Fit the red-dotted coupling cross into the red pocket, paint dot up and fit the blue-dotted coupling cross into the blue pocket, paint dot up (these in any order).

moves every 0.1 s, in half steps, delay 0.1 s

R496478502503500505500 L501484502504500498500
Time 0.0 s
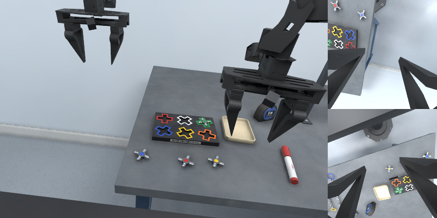C532 R543557322501600499400501507066 L463546370499600499400499507066

L508492498
L520506491505504497500
L542532477505508497500
L564560459504514500490
L581580443503518501500
L591594436502520504500
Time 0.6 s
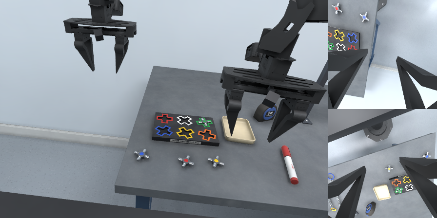C532 R543557322501600499400501507066 L469552367500600501401500511056

L593600432501522502500
L593602432503522501500
L588606435503522501500
L579612440503522501500
L562614451501524502500
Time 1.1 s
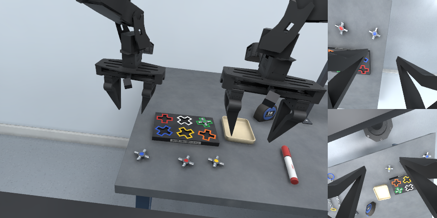C532 R543557322501600499400501507066 L486572355499600501403498525056

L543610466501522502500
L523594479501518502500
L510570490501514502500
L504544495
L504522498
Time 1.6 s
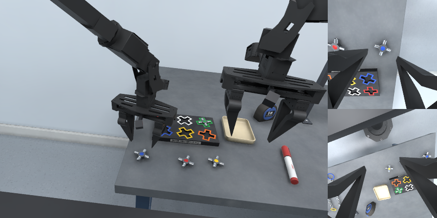C532 R543557322501600499400501507066 L493591350497600502407497536056

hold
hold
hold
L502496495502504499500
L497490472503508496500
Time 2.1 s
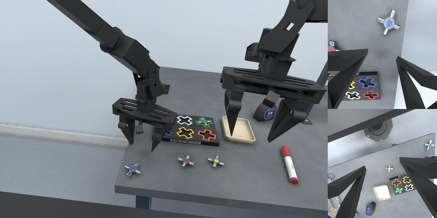C532 R543557322501600499400501507066 L493593350497600502407497537056

L491482448504512495500
L489476436505514493500
L491468441505516493500
L497470461
hold
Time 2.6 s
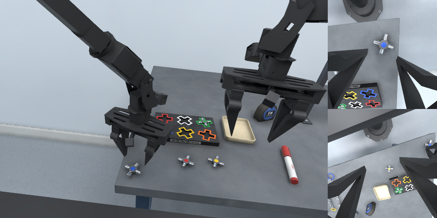C532 R543557322501600499400501507066 L489595339496600501410496544056

L509472495505504493500
L511472503
hold
L509476504
L506494499503500496500
L503512494501500497500
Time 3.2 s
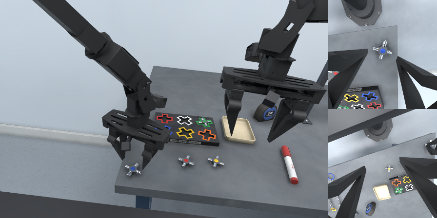C532 R543557322501600499400501507066 L489595337496600501411496546056

L502522495
L499530494
hold
L501512497
hold
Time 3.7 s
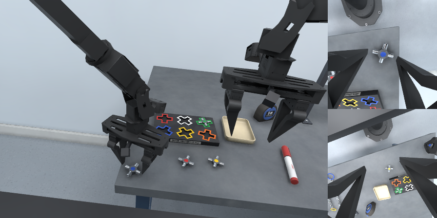C532 R543557322501600499400501507066 L489598337497600501411497546056

hold
hold
hold
L500500500
L498502501
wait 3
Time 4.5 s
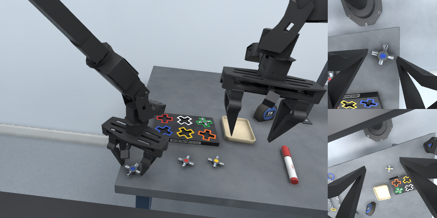C532 R543557322501600499400501507066 L488599337497600501411497546056

L499500503500500500460
L499500503500500500460
L499498503500500500460
L501498502500500500490
L501498502500500500490
L501498502500500500490
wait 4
L513472511503500494500
L523444522508500489500
L528416540507502492500
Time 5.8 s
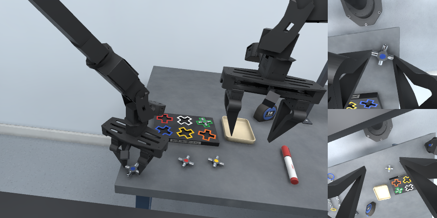C532 R543557322501600499400501507066 L488600337497600501411497546041

L536390563506504494500
L548390590
L556406610506504494500
L563436623504504495500
L561474624502506499500
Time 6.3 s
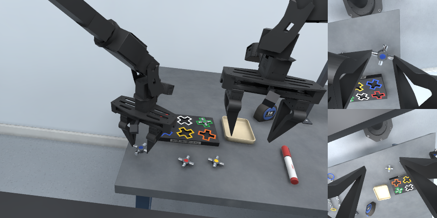C532 R543557322501600499400501507066 L494587346497600502413497548041

L560496625
L558502621502506499500
L550514607502506499500
L539526586
L523534556502504499500
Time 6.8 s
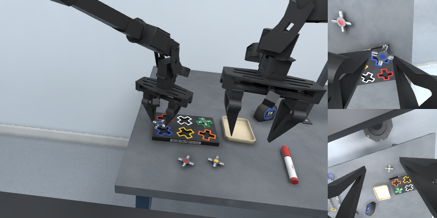C532 R543557322501600499400501507066 L504586369497600502415497552041

L512532530502504499500
L506518515
hold
hold
hold
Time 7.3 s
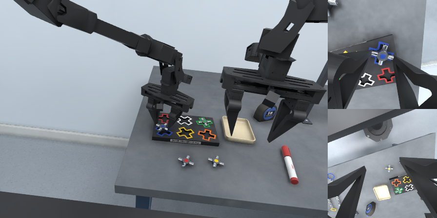C532 R543557322501600499400501507066 L506594374496600500416496554041

hold
L512488514506502494500
L517488516
L517490516508502494500
L516488514
L516486512506502494500
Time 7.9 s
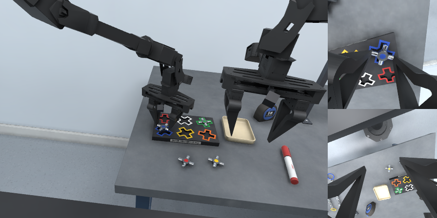C532 R543557322501600499400501507066 L507595375497600502416496554041

hold
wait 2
L511484503
L509486500
L508492498
L506496499
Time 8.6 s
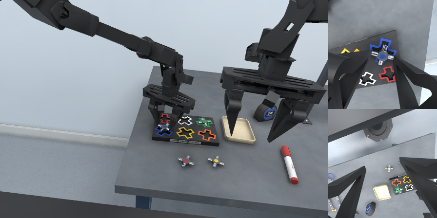C532 R543557322501600499400501507066 L507595375497600503416496555041

L506496503
L508494507
hold
hold
L508490507
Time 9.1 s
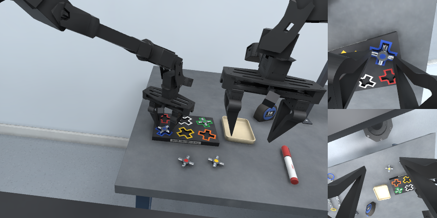C532 R543557322501600499400501507066 L507597375497600503417496555041

hold
hold
hold
L509484509503500496510
L509484509503500496508
hold
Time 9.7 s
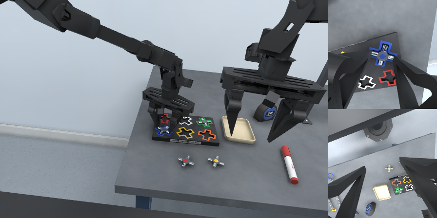C532 R543557322501600499400501507066 L507597375497600503417496555041

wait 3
L510452510508500494500
L514418509510498490500
L524390485512494489500
L538370457514492488507
L555378425516490487500
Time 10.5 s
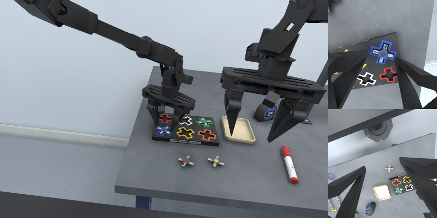C532 R543557322501600499400501507066 L508593374498600504415496553049

L565404404516492487500
L571432394516492487500
L570458393516492487500
L558494405513492491500
L544526425512492493500
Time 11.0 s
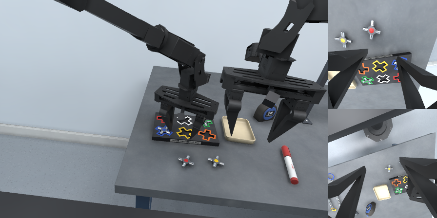C532 R543557322501600499400501507066 L518586355500600510411496546056

L529530453
L516526475506496494500
L508518489
L503510496
hold
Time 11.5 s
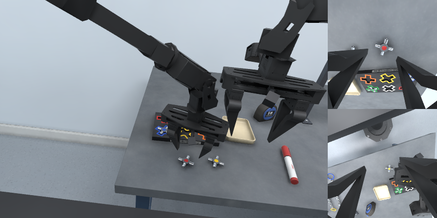C532 R543557322501600499400501507066 L523592347502599514410496543056

L504498498502500499500
hold
hold
L502510499502500499500
L500524500502498499500
L500534500
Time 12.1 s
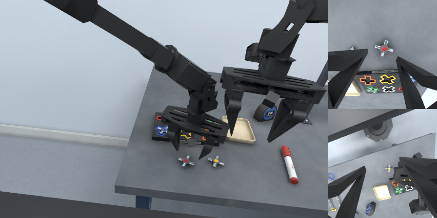C532 R543557322501600499400501507066 L523593347502599514410496542056

L500532500
L502520499
hold
hold
hold
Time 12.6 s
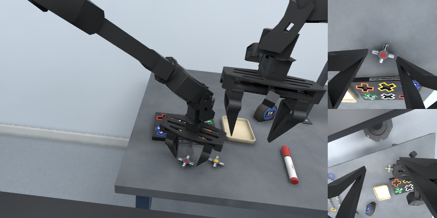C532 R543557322501600499400501507066 L522599347502599514409496541056

hold
L501496502
L500496504
L498496505
L498496505502500499460
L498496505502500499460
L500496504502500499460
hold
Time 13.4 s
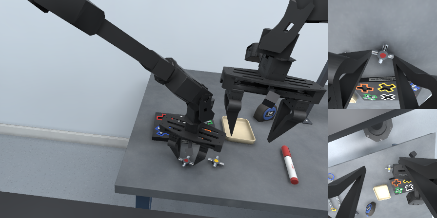C532 R543557322501600499400501507066 L522599347502599515409496541041

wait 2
L511456512505498493500
L519420524507496487500
L507396544506488490500
L493376572505480493500
L482376607505474493500
L475390631507472492500
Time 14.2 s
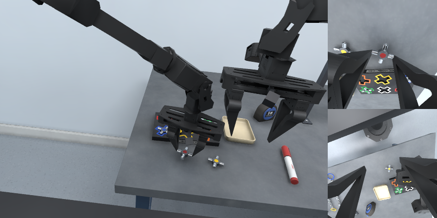C532 R543557322501600499400501507066 L520593351500599514407495536041

L471420645507472492500
L466454649503474494500
L458486647503472496500
L456500643502472499500
L461508627504472498500
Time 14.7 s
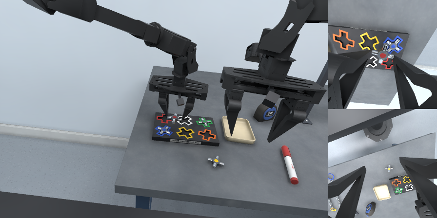C532 R543557322501600499400501507066 L513585377499599515402496519041

L470518602504476498500
L483528566504480498500
L491530534502486499500
L500518516
L503502510
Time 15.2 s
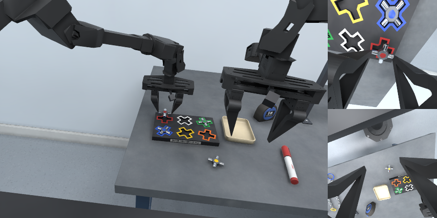C532 R543557322501600499400501507066 L507592391495599514400495505041

hold
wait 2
L510482515506498494500
L515482515508498494500
L516482517510498493500
hold
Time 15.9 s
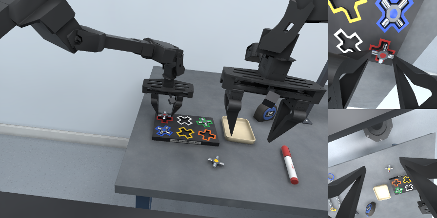C532 R543557322501600499400501507066 L508594391496599514400495504041

L511482512
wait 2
L506482503
L505484502
L503488501
L503490501
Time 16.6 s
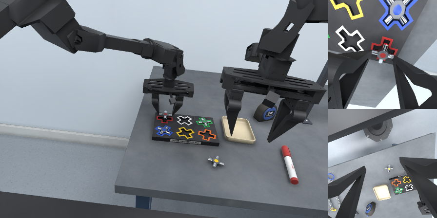C532 R543557322501600499400501507066 L508594392497599516400496503041

L504490503
L506490503
L506488503
hold
hold
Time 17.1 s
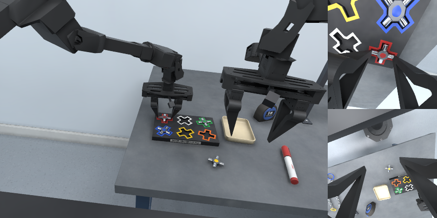C532 R543557322501600499400501507066 L508597392497599516400496503041

hold
L506480503503500496510
L506480503503500496508
hold
hold
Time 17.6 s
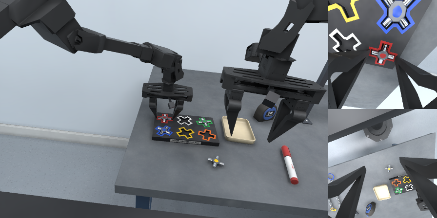C532 R543557322501600499400501507066 L508597391497599516400496503049

L506474506505500497500
L510440510508500494500
L512400514513500491500
L501362502
L485332485510500490517
L473332467
L468354456508500494500
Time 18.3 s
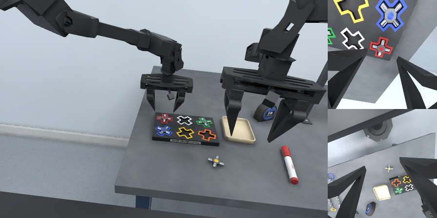C532 R543557322501600499400501507066 L506587390498598517400497503066

L470384461506500494500
L481408474
L491426487
hold
hold
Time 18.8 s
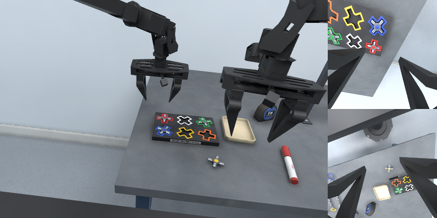C532 R543557322501600499400501507066 L500576383497599517400497503066

L506448503
hold
hold
hold
hold
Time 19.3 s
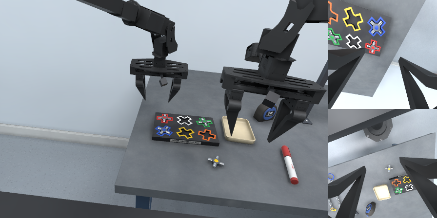C532 R543557322501600499400501507066 L500576382497599516400496503066

hold
hold
hold
hold
hold
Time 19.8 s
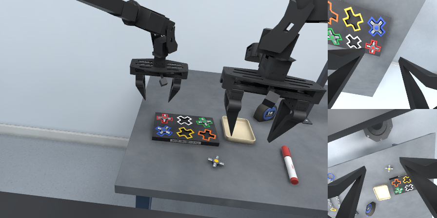C532 R543557322501600499400501507066 L500576382497599516400496503066

done
